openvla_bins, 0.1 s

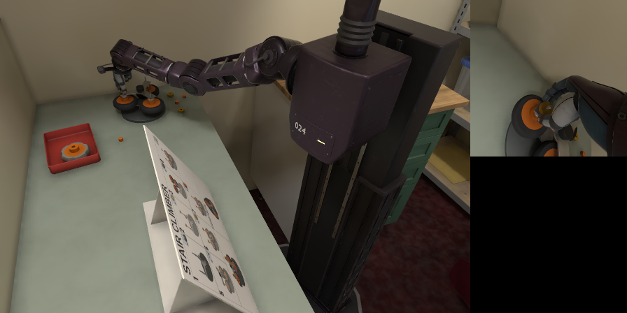R -412 -246 1257, -2 76 65, -47 -58 67, 25, tips 12 21 104, 21 58 105, 6 59 105, -8 34 51, -18 33 46. Base. Camera 746, 2 -76 -65

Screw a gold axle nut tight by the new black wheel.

129 128 129 130 95 100 66 128 132 129 127 126 129 128 124 128 128 128 132 128 128 132 128 128 128
